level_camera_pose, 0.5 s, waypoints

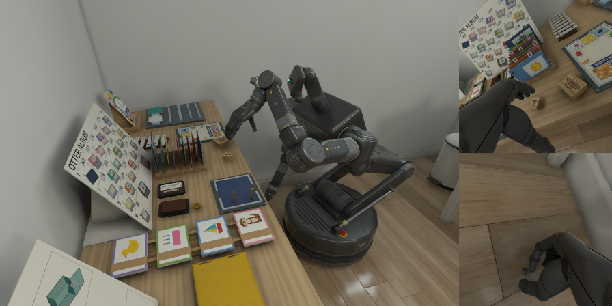R 182 1396 1395, 25 95 -17, -79 30 54, 13, tips 22 14 124, 20 40 112, 6 44 74, -10 40 66, -21 39 60. L 23 523 967, -3 100 4, 93 1 35, 96, tips 15 12 123, 21 -106 124, 4 -106 125, -13 -107 122, -28 -104 102. Base. Camera 1419, -3 54 84, 100 5 0
R545849599525595483421530554013t500500500i500500500m500500500r500500500l500500500 L506631492497600504593501535096t500500500i500500500m500500500r500500500l500500500 B500500500

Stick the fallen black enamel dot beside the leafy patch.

R545849599527595481422532553013i500499501m500500499
